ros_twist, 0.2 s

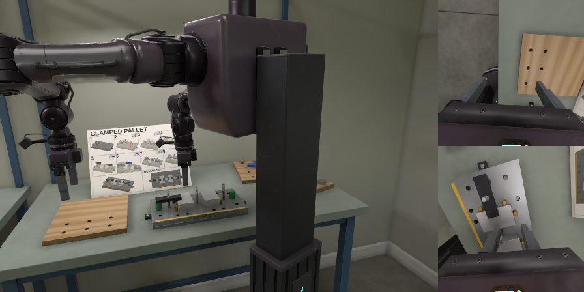R 351 22 116, 2 0 -100, 85 -53 2, 42. L 347 410 194, 0 0 -100, 91 -41 0, 102. Base. Camera -537 547 525, 76 -59 -27, -62 -79 -2

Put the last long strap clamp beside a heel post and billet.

right_twist: {linear: {x: 0.011, y: -0.241, z: 0.004}, angular: {x: 0.05, y: -0.03, z: -0.35}}
right_gripper: {position: 0.042}
left_twist: {linear: {x: 0.000, y: 0.000, z: 0.000}, angular: {x: 0.00, y: 0.00, z: 0.00}}
left_gripper: {position: 0.102}
cmd_vel: {linear: {x: 0.000, y: 0.000}, angular: {z: 0.00}}
